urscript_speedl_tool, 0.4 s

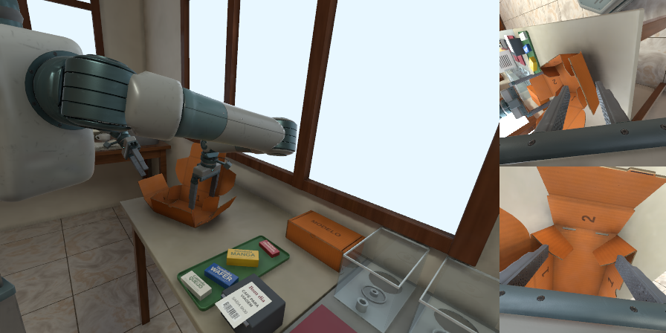R -171 464 930, -15 99 9, -46 1 -89, 128. L -486 410 1088, 62 66 -42, -44 74 50, 50. Base. Camera 556, 2 31 95, 100 -7 0

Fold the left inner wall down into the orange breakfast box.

speedl(in_tool([0.000, 0.000, 0.000, 0.00, 0.00, 0.00]), a=5) # right
rq_move(0) # right
speedl(in_tool([0.008, 0.107, 0.063, 0.18, -0.18, -0.45]), a=5) # left
rq_move(156) # left
set_base([0.000, 0.000, 0.000])
